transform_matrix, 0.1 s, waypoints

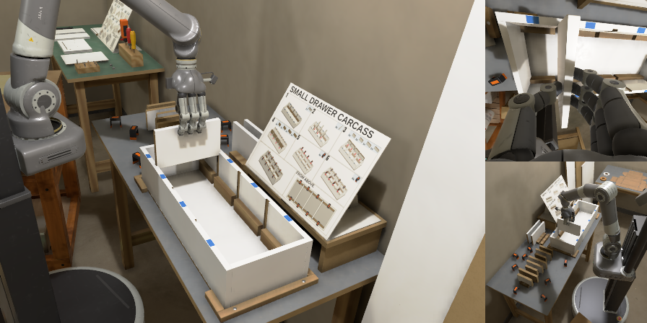R 399 -275 250, -11 -15 -98, -28 -94 18, 9, tips 0 -17 175, 30 15 178, 0 15 178, -30 15 178. Base. Camera -378 -1221 835, 64 58 -50, 69 -72 5
matrix: 0.954 -0.279 -0.111 0.399 -0.294 -0.943 -0.153 -0.275 -0.062 0.179 -0.982 0.250; gripper: 0.009; thumb: 0.000 -0.017 0.175; index: 0.030 0.015 0.178; middle: 0.000 0.015 0.178; ring: -0.030 0.015 0.178
base: 0.000 0.000 0.000

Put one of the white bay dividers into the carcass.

matrix: 0.954 -0.279 -0.111 0.399 -0.294 -0.943 -0.154 -0.275 -0.061 0.179 -0.982 0.221; gripper: 0.000; thumb: 0.000 0.002 0.167; index: 0.030 0.005 0.174; middle: 0.000 0.005 0.174; ring: -0.030 0.004 0.174
base: -0.001 0.000 0.001
